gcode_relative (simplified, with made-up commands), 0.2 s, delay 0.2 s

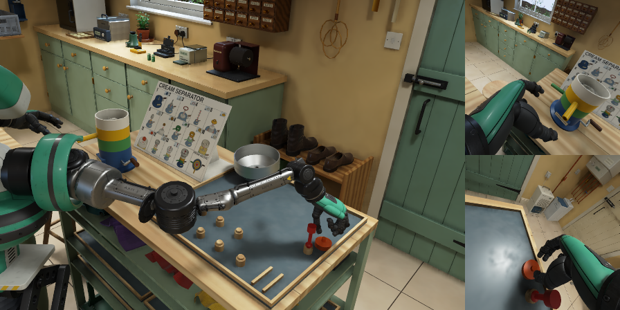R 76 -904 67, 0 -1 -100, -2 -100 1, 28, tips 15 26 124, 24 68 125, 7 68 125, -10 40 66, -22 39 60. L 494 -13 172, 7 -81 -58, -100 -10 1, 86, tips 15 4 124, 24 -97 125, 6 -97 126, -10 -41 66, -22 -39 60. Base. Camera -787 -567 738, 89 -6 -45, -4 -100 5

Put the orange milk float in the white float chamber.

T1 G91 G1 X-0.7 Y0.7 Z-6.3 A0.0 B0.0 C0.0 S28.1
T2 G91 G1 X0.0 Y0.0 Z0.0 A0.0 B0.0 C0.0 S86.3
